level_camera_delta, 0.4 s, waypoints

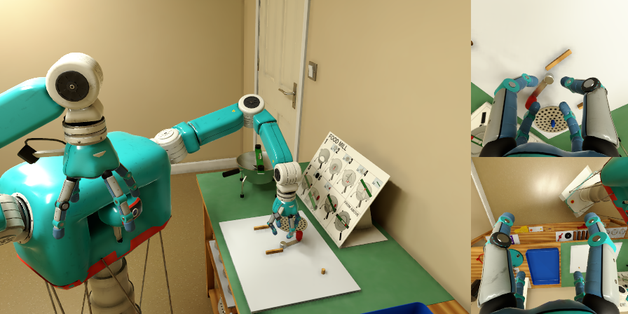R -222 334 515, 0 100 0, 58 0 81, 126, tips 0 -73 123, 72 0 123, 0 72 123, -72 0 123. L 161 747 1030, 0 100 0, -93 0 -37, 50, tips 0 32 123, 32 0 123, 0 -31 123, -32 0 124. Base. Camera 830, 0 42 91, 100 0 0

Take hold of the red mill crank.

R499500501 L501521498500499499501t500500500i500500500m500499500r500500500 B500500500
